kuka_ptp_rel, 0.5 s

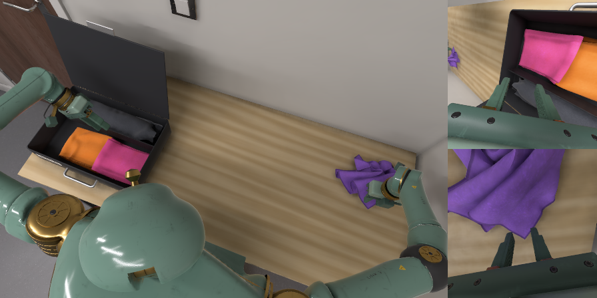R joints 93 56 -119 63 -96 71 -22, 514 -502 835, 0 -1 -100, 11 -99 1, 30. L joints 80 89 -84 95 155 -93 24, 379 425 978, -1 -62 -79, 1 79 -62, 46. Torso joints 330. Base. Camera 76 -100 1838, 39 13 -91, 36 -93 2

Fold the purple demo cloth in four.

R: PTP_REL {A1 -2.60, A2 -1.40, A3 0.64, A4 -2.41, A5 1.22, A6 -1.54, A7 0.20}
L: PTP_REL {A1 -6.81, A2 -7.52, A3 9.93, A4 -1.29, A5 7.54, A6 2.20, A7 3.10}
L: GRIP(49.6)
